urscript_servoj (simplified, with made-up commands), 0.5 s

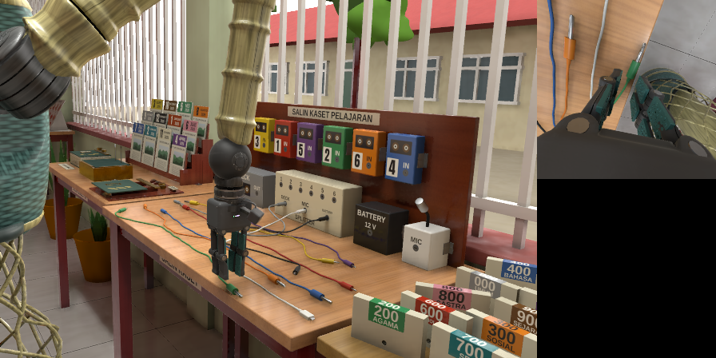R joints 137 23 -25 141 -17 9 88, 382 -431 49, 0 1 -100, -97 25 0, 26. Torso joints 690. Base. Camera -325 -1123 425, 76 63 -18, 64 -76 3
servoj([2.3867, 0.3930, -0.4366, 2.4552, -0.2888, 0.1503, 1.5299])
rq_move(196)
set_torso([0.690])
set_base([0.000, 0.000, 0.0000])

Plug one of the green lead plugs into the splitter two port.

servoj([2.3056, 0.4148, -0.4058, 2.4329, -0.2239, 0.2107, 1.5725])
set_base([0.000, 0.000, 0.0002])
